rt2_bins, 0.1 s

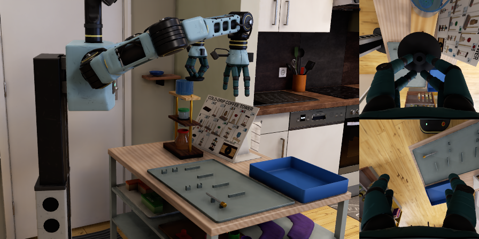R 524 -232 1281, 0 0 -100, 0 100 0, 112, tips 19 -66 131, 19 66 131, -19 66 131, -19 -66 131. L 519 370 1253, 0 -1 -100, 94 35 0, 21, tips 19 19 131, 19 -18 131, -19 -12 129, -19 10 129. Base. Camera 98 -1595 1509, 17 96 -23, 99 -17 3

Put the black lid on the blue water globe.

0 128 128 128 128 128 128 0 128 128 128 128 128 128 128 128 128 128 128 128 129 143 128 128 128 144 241 128 128 128 128 129 128 128 129 128 128 128 128 128 128 128
